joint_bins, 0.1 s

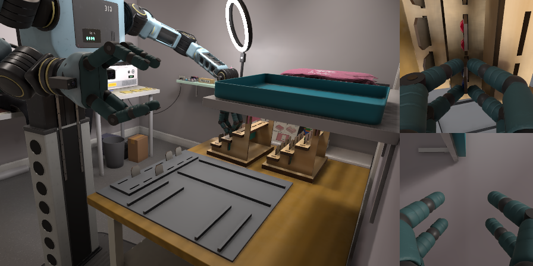R joints 54 96 -80 119 -64 -30 148, 552 -389 403, 99 14 -1, 1 0 100, 48, tips 18 -32 131, 19 32 131, -19 32 131, -19 -32 131. L joints 50 66 -75 94 -112 60 14, 477 355 120, 17 -3 -98, 94 -28 18, 3, tips 19 8 131, 19 -11 130, -19 -10 131, -19 9 130. Torso joints 806. Base. Camera 785 -735 470, -36 88 -31, 92 40 5

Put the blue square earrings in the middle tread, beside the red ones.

128 128 128 128 128 128 128 110 128 128 128 128 128 128 128 128 128 128 128 128 129 131 129 133 128 130 130 36 128 128 128 128 127 128 128 127 128 128 129 128 128 128 128 128
